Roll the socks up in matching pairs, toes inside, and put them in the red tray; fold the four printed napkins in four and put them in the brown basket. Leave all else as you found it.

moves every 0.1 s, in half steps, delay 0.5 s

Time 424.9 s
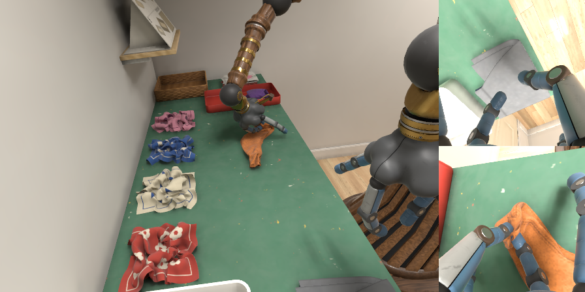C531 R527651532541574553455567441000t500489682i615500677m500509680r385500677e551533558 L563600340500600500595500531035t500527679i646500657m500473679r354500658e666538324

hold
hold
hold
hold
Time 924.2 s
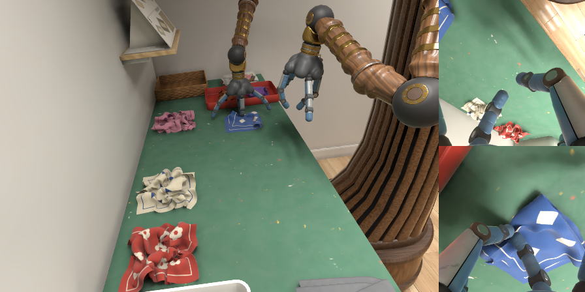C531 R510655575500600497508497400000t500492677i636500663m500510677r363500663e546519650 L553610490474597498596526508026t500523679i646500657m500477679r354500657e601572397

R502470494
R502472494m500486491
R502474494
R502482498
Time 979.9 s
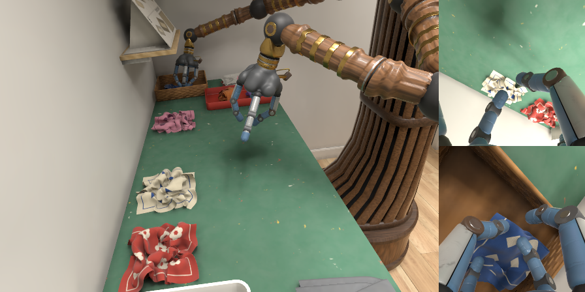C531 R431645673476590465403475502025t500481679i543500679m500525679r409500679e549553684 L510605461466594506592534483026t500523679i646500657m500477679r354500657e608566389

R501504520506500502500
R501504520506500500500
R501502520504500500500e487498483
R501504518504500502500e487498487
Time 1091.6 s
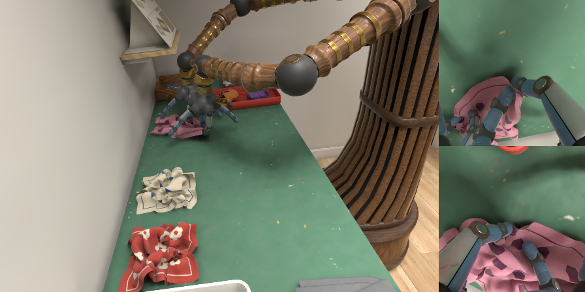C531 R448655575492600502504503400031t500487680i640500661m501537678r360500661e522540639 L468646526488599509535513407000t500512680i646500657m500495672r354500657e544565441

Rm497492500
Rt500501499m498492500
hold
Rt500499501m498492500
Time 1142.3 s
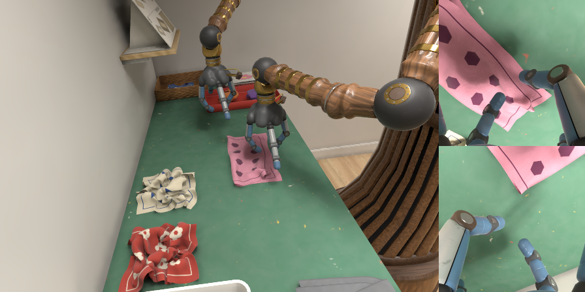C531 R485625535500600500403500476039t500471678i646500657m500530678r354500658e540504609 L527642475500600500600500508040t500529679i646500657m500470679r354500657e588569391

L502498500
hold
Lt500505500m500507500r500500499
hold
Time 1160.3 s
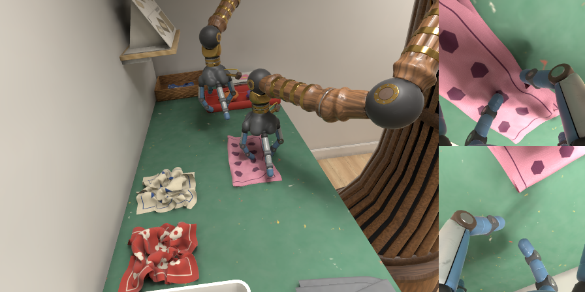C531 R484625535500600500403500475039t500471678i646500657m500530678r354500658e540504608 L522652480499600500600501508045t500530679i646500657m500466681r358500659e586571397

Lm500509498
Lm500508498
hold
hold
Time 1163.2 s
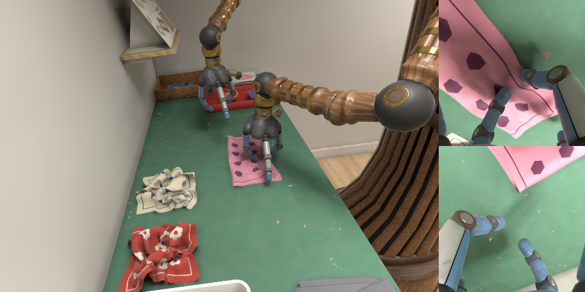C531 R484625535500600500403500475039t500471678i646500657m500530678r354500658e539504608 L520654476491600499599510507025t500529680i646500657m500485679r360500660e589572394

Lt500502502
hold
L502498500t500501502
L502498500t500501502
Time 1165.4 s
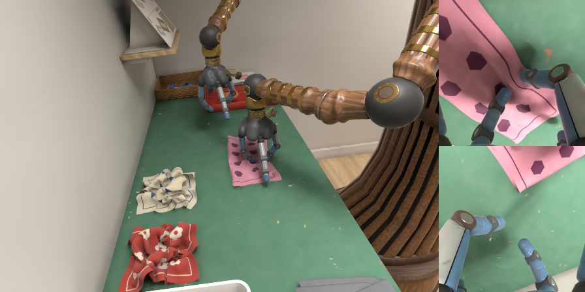C531 R484625535500600500403500475039t500471678i646500657m500530678r354500658e540504608 L519655476500600500600500507026t500530679i646500657m500485679r360500660e586571397

hold
hold
Lt500495498
Lt500495497
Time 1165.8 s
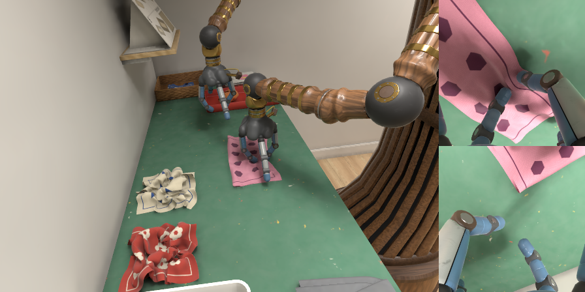C531 R484625535500600500403500475039t500471678i646500657m500530678r354500658e539504608 L519654476501600500600499507018t500522682i646500657m500485679r360500660e586570397

Lt500494496
Lt500496497
Lt500501500
L502498500t500503502
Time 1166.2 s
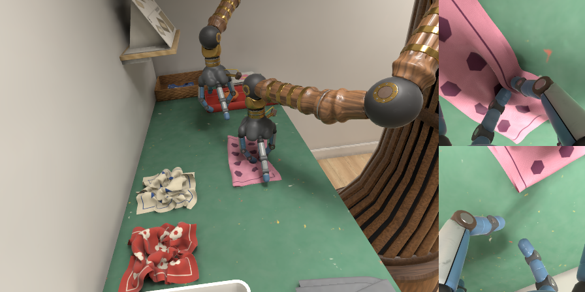C531 R484625535500600500403500475039t500471678i646500657m500530678r354500658e539504608 L519655476500600500600500507006t500511680i646500657m500485679r360500660e586570397

Lt500503502
hold
hold
Li501500499
hold
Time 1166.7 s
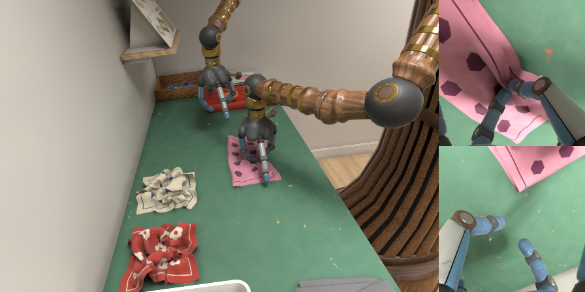C531 R484625535500600500403500475039t500471678i646500657m500530678r354500658e540504608 L519655476500600500600500507002t500507677i646500657m500485679r360500660e586571397

hold
Lt500496498m500512494
hold
Lm500512494
Li499500500m500512493
hold
Li499500501
Li496500502
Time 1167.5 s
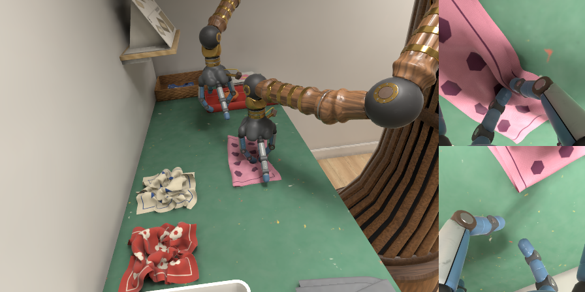C531 R484625535500600500403500475039t500471678i646500657m500530678r354500658e540504608 L519655476500600500600500507000t500508678i647500657m500489677r360500660e586571397

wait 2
L506490500498500506500i499500501
L510482499499500512500e509498485
L510478499499500516500e511498481
L510478499499500516500
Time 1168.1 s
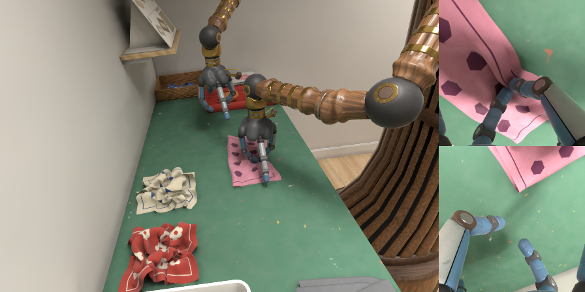C531 R484625535500600500403500475039t500471678i646500657m500530678r354500658e540504608 L519655476500600500600500507000t500509678i643500659m500490677r360500660e586571397

L512478501499500514500
L510478501499500514500
hold
L502496500
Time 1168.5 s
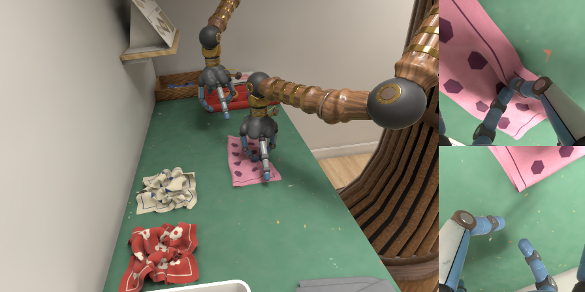C531 R484625535500600500403500475039t500471678i646500657m500530678r354500658e540504608 L519652476494600499600506507000t500509679i640500660m500490677r360500660e588570394

hold
L502498500
hold
hold
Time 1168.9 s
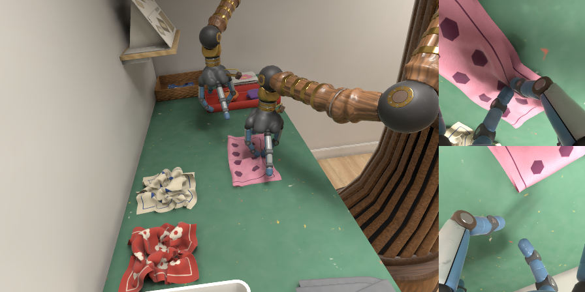C531 R484625535500600500403500475039t500471678i646500657m500530678r354500658e540504608 L521648476483598499598517507000t500510679i640500661m500491676r360500660e591571391

hold
hold
hold
hold
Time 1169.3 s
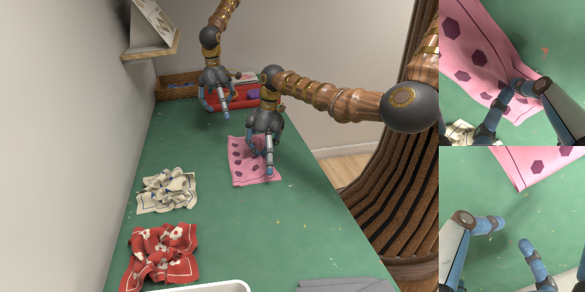C531 R484625535500600500403500475039t500471678i646500657m500530678r354500658e539504608 L521648476483599499598517507000t500510679i640500661m500492676r360500660e591571391

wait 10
L494504498500500496500
L486508497501500492500
L484510497501500488500
L484512497501500488500
L482510499501498490500
L484508499501500490500
L486510499501500490500
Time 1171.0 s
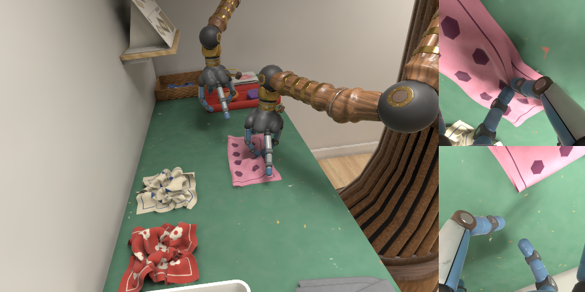C531 R484625535500600500403500475039t500471678i646500657m500530678r354500658e540504608 L519649476486599499599514507000t500510679i640500661m500492676r360500660e590571392

L484510497501500490500
hold
hold
hold
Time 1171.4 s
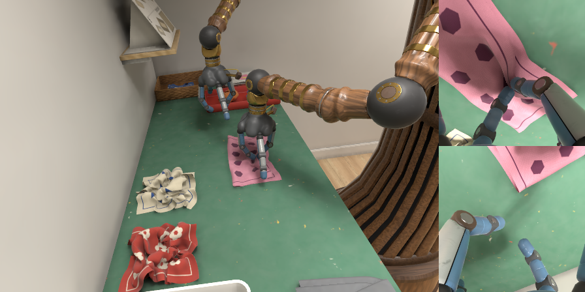C531 R484625535500600500403500475039t500471678i646500657m500530678r354500658e539504608 L515652476495600499600505508000t500510679i640500661m499492676r360500660e585569396

hold
L502500500
hold
Lt500499500m501493501
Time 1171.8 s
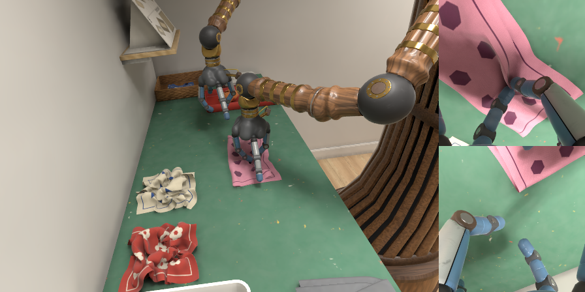C531 R484625535500600500403500475039t500471678i646500657m500530678r354500658e540504608 L513653475500600500600500508000t500511679i640500661m499492675r360500660e582569398

hold
Lt500499499m500493501
Lm500493500
Lm500493500
Lm500493500
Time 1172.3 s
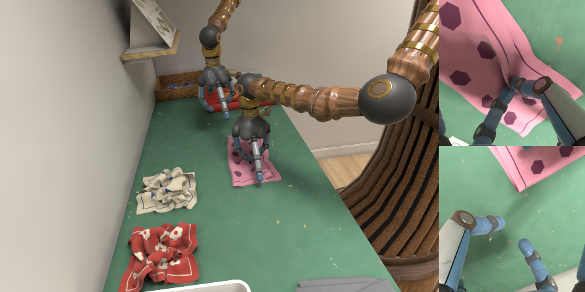C531 R484625535500600500403500475039t500471678i646500657m500530678r354500658e540504608 L513653475500600500600500508000t500511680i640500661m500492675r360500660e582569398

Lm500493500
Lm500492500
Lm500491500
Lm500490501
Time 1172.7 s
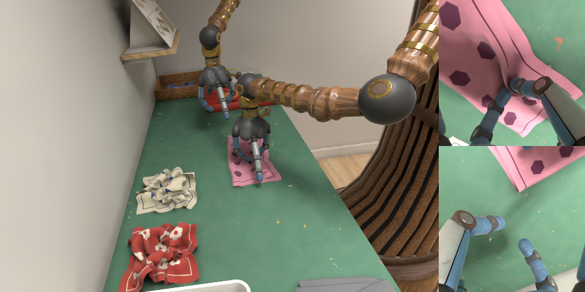C531 R484625535500600500403500475039t500471678i646500657m500530678r354500658e540504608 L513653475500600500600500508007t500510679i640500661m500483676r360500660e582569398

Lm500488502
Lm500487503
Lm500487502
Lm500491502
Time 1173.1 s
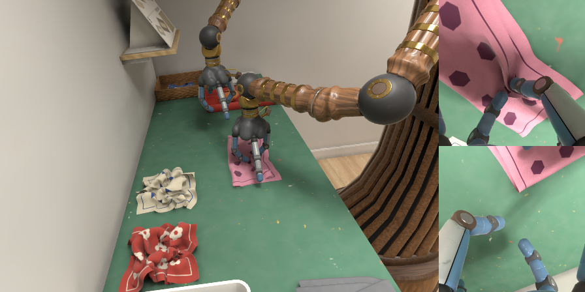C531 R484625535500600500403500475039t500471678i646500657m500530678r354500658e539504608 L513653475500600500600500508016t500510679i640500661m500474675r360500660e582569398

hold
L502496500500500498500
L504488502500500496500
L504480502500500494500
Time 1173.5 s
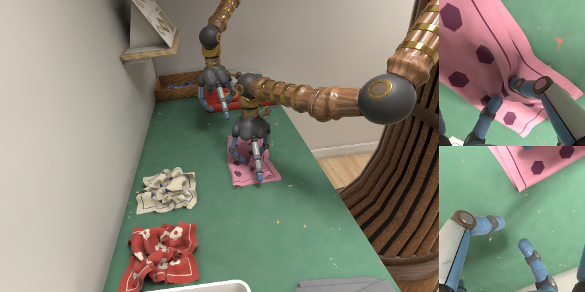C531 R484625535500600500403500475039t500471678i646500657m500530678r354500658e539504608 L513653475500600500600500508030t500510679i640500661m500460678r360500660e582569398

L504478502502500494500e482486503
L508482501502500494500
L520492503500500500500
L532500504498500506500
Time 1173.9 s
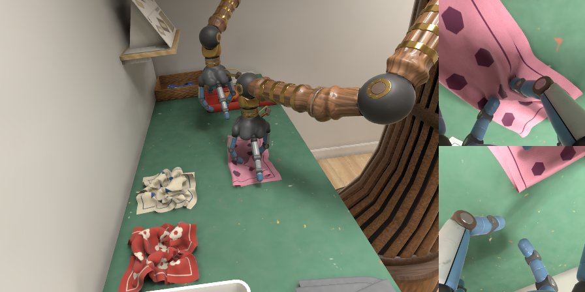C531 R484625535500600500403500475039t500471678i646500657m500530678r354500658e540504608 L514652476501600500600499508035t500510679i640500661m500455679r360500660e582568398

L536502502499500508500
L536502502501500508500
L536504502501500508500
L532504502498500506500
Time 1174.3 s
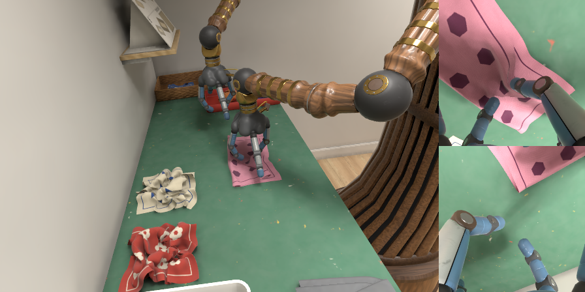C531 R484625535500600500403500475039t500471678i646500657m500530678r354500658e540504608 L516649476504600500600496508035t500510679i640500661m500455679r360500660e581567397

L518500501
hold
L502500500500500500500
hold
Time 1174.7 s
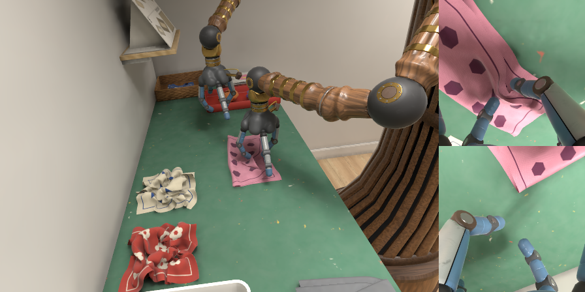C531 R484625535500600500403500475039t500471678i646500657m500530678r354500658e540504608 L523650477498600500600502508035t500510679i640500661m500455679r360500660e588571394

Lm500507501
hold
Lm500507501
Lm500507501
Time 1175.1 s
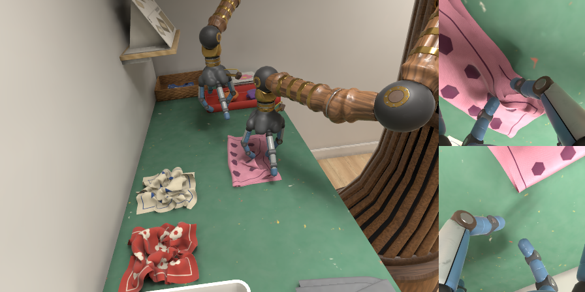C531 R484625535500600500403500475039t500471678i646500657m500530678r354500658e540504608 L525650477496600500600504508035t500510679i640500661m500455679r360500660e590572393

Lm500507501
Lm500507501
Lm500508500
Lm500510498
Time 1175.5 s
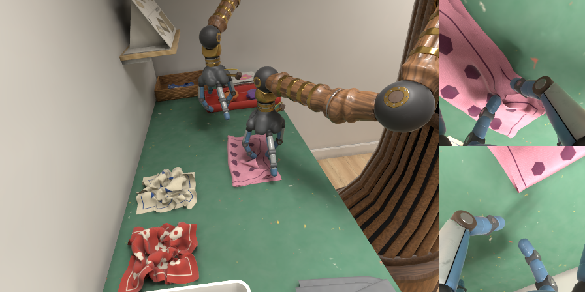C531 R484625535500600500403500475039t500471678i646500657m500530678r354500658e540504608 L525650477496600500600504508029t500510679i640500661m500461680r360500660e590572393

Lm500511497
Lm500508498
hold
hold
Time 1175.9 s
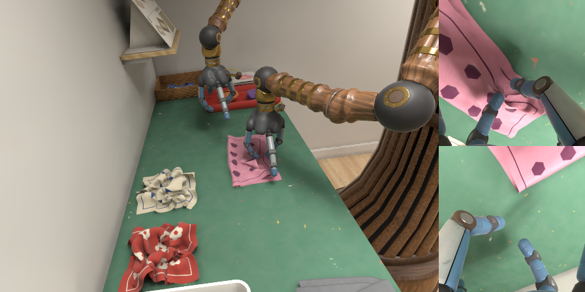C531 R484625535500600500403500475039t500471678i646500657m500530678r354500658e540504608 L525650477496600500600504508021t500510679i640500661m500469682r360500660e590572393

hold
L492500503500500502500
L484502505500500506500e484492507
L480504505498500506500e485492509
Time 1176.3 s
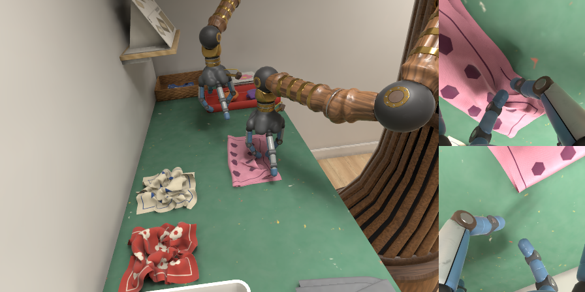C531 R484625535500600500403500475039t500471678i646500657m500530678r354500658e540504608 L525650477496600500600504508011t500510679i640500661m500480679r360500660e590572393

L482504505498500506500e487498511
L490506505
L498508500
L502510500
L502512500
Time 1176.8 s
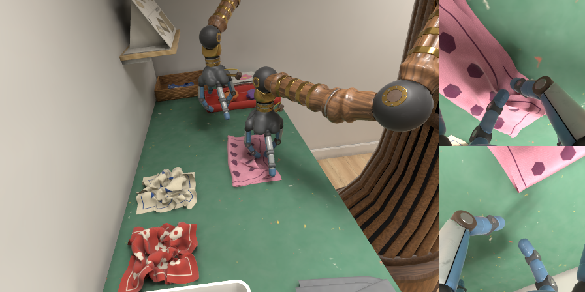C531 R484625535500600500403500475039t500471678i646500657m500530678r354500658e540504608 L522651478494600499600506508010t500510679i640500661m500480679r360500660e588571395

L502510500
L502510500
hold
L504502498
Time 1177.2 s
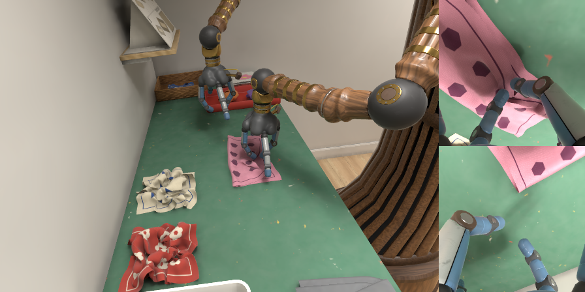C531 R484625535500600500403500475039t500471678i646500657m500530678r354500658e539504608 L520653478492600499599508508010t500510679i640500661m500480679r360500660e587571396

L510502499
L518502501
L522500501
L522500503
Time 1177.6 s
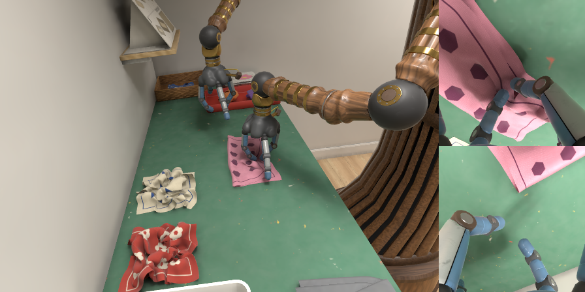C531 R484625535500600500403500475039t500471678i646500657m500530678r354500658e540504608 L520655479492600499599508507010t500509678i640500661m500480679r360500660e588572396

L522500501
L522500501
L522500503
L520500503e504500496
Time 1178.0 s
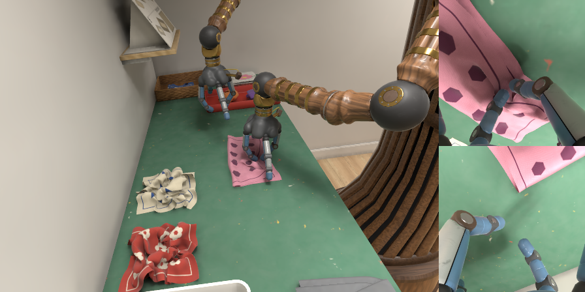C531 R484625535500600500403500475039t500471678i646500657m500530678r354500658e540504608 L522655479492600499599508507007t500507677i640500661m500480679r360500660e590573395

L514500501e500496498
hold
hold
hold
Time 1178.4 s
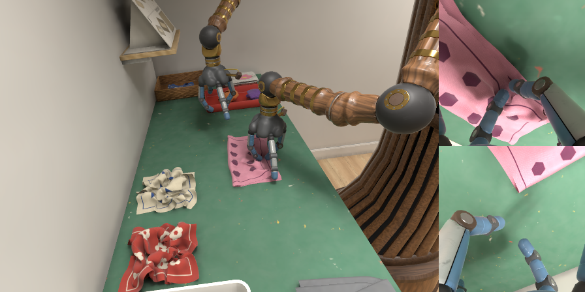C531 R484625535500600500403500475039t500471678i646500657m500530678r354500658e540504608 L527655479492600499599508507008t500507677i640500661m500480679r360500660e592574394

L502502500501500508500
L504502500499500514500
L504504500499500516500
L502506500499500516500
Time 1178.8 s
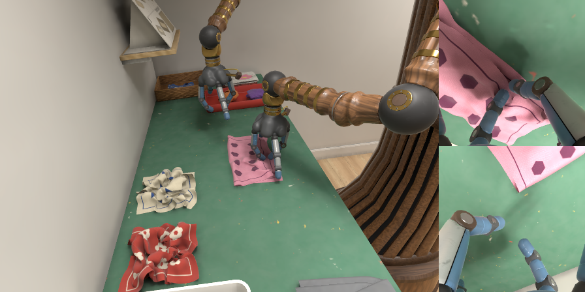C531 R484625535500600500403500475039t500471678i646500657m500530678r354500658e539504608 L529655479492600499599508508007t500507677i640500661m500480679r360500660e593574394

Lt500503502
hold
hold
hold
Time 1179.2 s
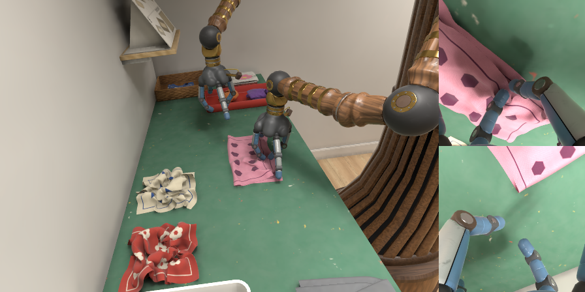C531 R484625535500600500403500475039t500471678i646500657m500530678r354500658e539504608 L529655479484599499598516508007t500507677i640500661m500480679r360500660e595574392

B499500500
B497500500
L500506500 B495500500
B494500500
B493500500
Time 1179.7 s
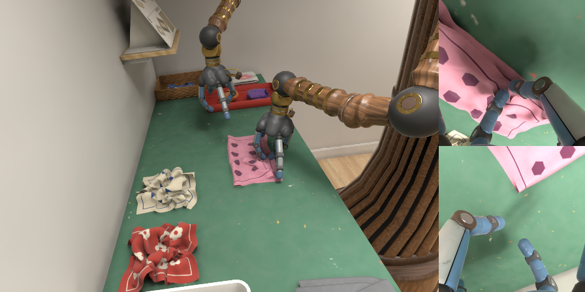C531 R484625535500600500403500475039t500471678i646500657m500530678r354500658e539504608 L529655479480598498598520507007t500507677i640500661m500480679r360500660e597575392

B491500500
B490500500
B490500500
B490500501
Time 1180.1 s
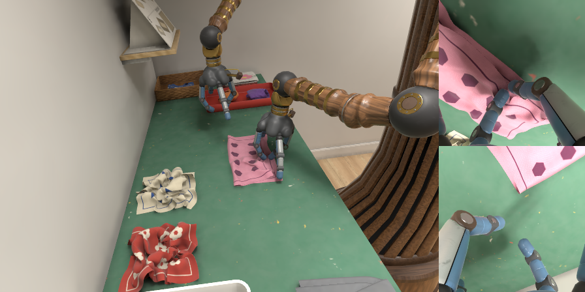C531 R486625535500600500403500475039t500471678i646500657m500530678r354500658e541504608 L530655479480598498598520507004t500504675i640500661m500480679r360500660e598575392

B490500501
B490500500
B491500499
B491500500
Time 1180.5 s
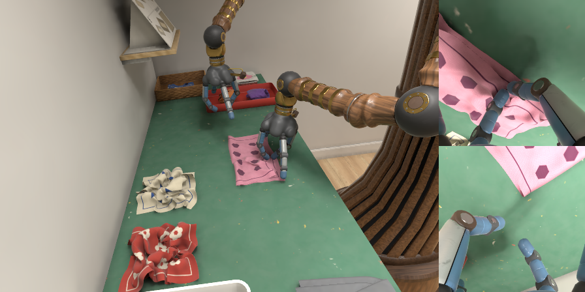C531 R490625535500600500403500475039t500471678i646500657m500530678r354500658e545504609 L534656480480598498598520507004t500503675i640500661m500480679r360500660e603575392

B492500500
B493500500
B495500500
B496500500
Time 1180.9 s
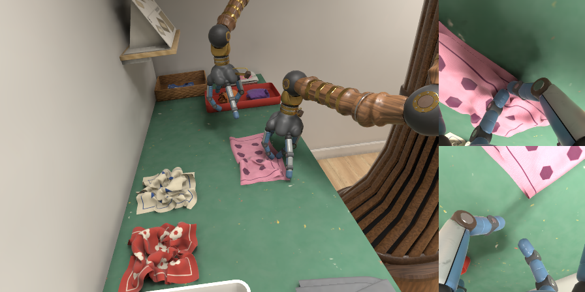C531 R494625535500600500403500475039t500471678i646500657m500530678r354500658e550504609 L538656480480598498598520507004t500503675i640500661m500480679r360500660e607575392

hold
B497500500
B488500500
B473500500
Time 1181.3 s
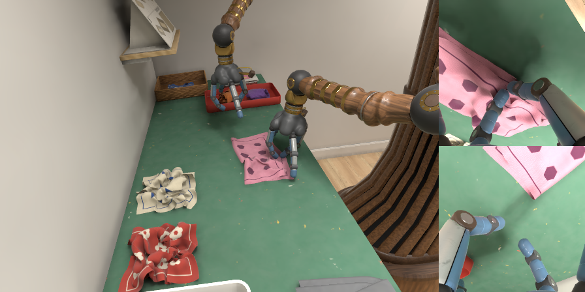C531 R497625536500600500403500475039t500471678i646500657m500530678r354500658e553504609 L542656480480598498598520507004t500503675i640500661m500480679r360500660e610575392

B461500500
B458500501
B466500500
B482500500
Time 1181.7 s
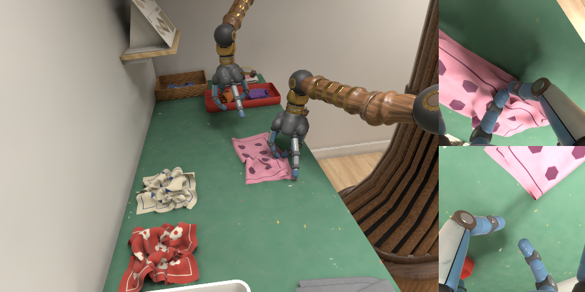C531 R498625536500600500403500475039t500471678i646500657m500530678r354500658e555504609 L543656480480598498598520507003t500502675i640500661m500480679r360500660e612575393

hold
hold
Lt500504503
Lt500507504
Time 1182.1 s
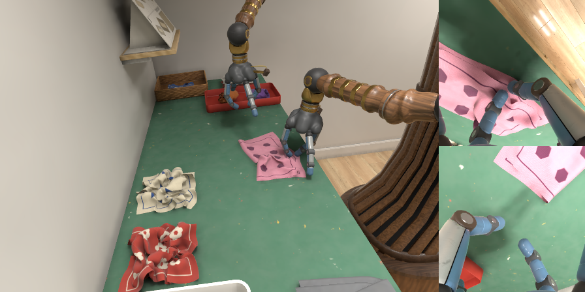C531 R516624537500600500403500475039t500471678i646500657m500530678r354500658e572504611 L561655481479598498597521508008t500506677i640500661m500479679r360500660e629575393

Lt500509506
Lt500511506
Lt500514507
Lt500517507
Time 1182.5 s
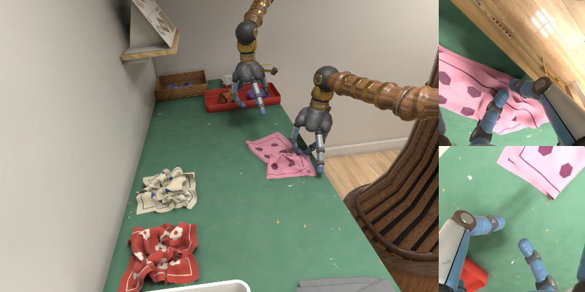C531 R516626537501600500403501475039t500471678i646500657m500530678r354500658e572505609 L562655482481598499598519507008t500507677i640500661m500480679r360500660e630575394

Lt500520507
L502498500500500500500t500521507
L502494498
L502492494t500515506
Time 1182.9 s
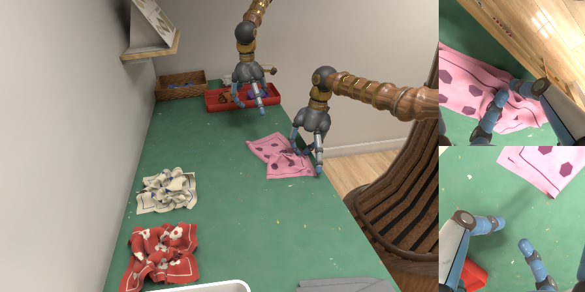C531 R518625537500600500403500475039t500471678i646500657m500530678r354500658e572504610 L562655482480598499598520508008t500507678i640500661m500480679r360500660e630575394

L501490492t500506504
L499488492t500495501
L500490494t500485496
L500494496t500488495
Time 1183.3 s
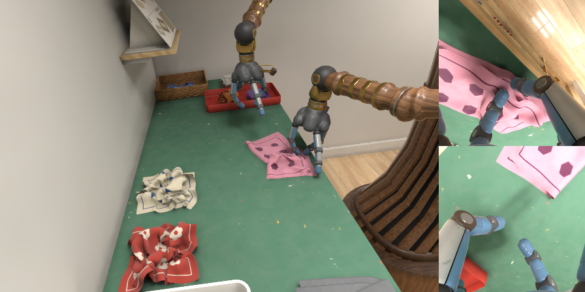C531 R517625537500600500403500475039t500471678i646500657m500530678r354500658e572504610 L561654481480598499598520508016t500515680i640500661m500480679r360500660e629575394

Lt500495497
Lt500500499
hold
hold
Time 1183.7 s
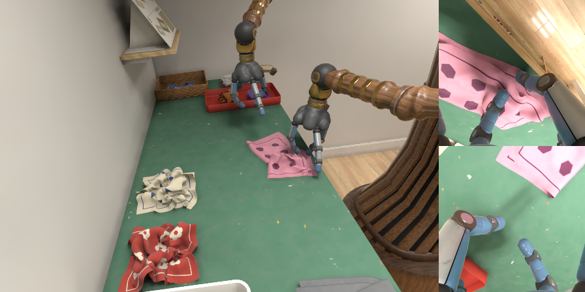C531 R517625537500600500403500475039t500471678i646500657m500530678r354500658e572504610 L561652480480598499598520508019t500518684i640500661m500480679r360500660e630574392

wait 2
L502498502
hold
L502500500
hold
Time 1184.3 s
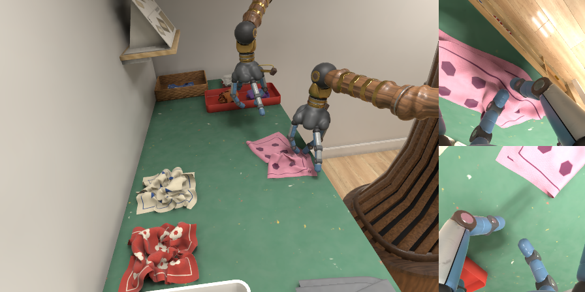C531 R517625537500600500403500475039t500471678i646500657m500530678r354500658e573504610 L561652480480598499598520508010t500509679i640500661m500480679r360500660e629574392

hold
L500504500500500496500
L500508500501500492500
L500510498501500490500
L502510498501500490500
L500510498501500492500
